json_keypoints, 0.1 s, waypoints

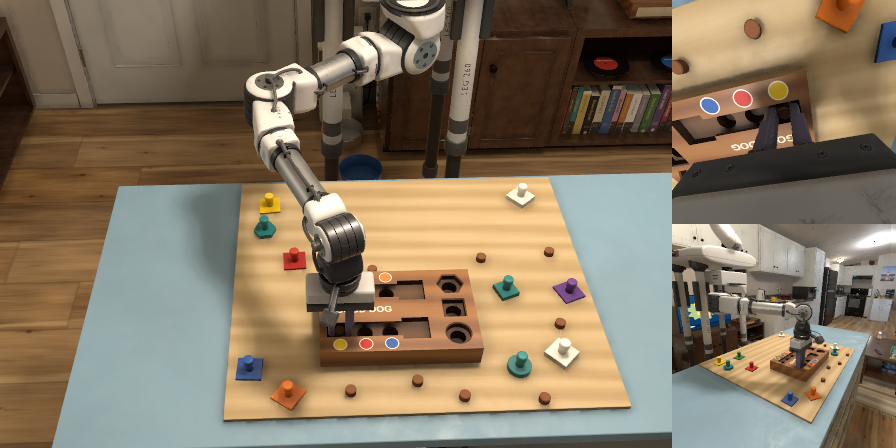R 808 -163 60, 0 0 -100, 0 -100 0, 18. Base. Camera 1589 -194 1093, -71 2 -71, 3 100 0
{"arm": {"points": [807.7, -163.4, 179.5, 807.8, -143.8, 59.6, 807.8, -181.9, 59.4]}, "base": [0.0, 0.0, 0.000]}

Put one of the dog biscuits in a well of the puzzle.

{"arm": {"points": [807.8, -162.9, 174.5, 807.8, -141.3, 54.5, 807.8, -184.4, 54.5]}, "base": [0.3, 0.7, 0.000]}
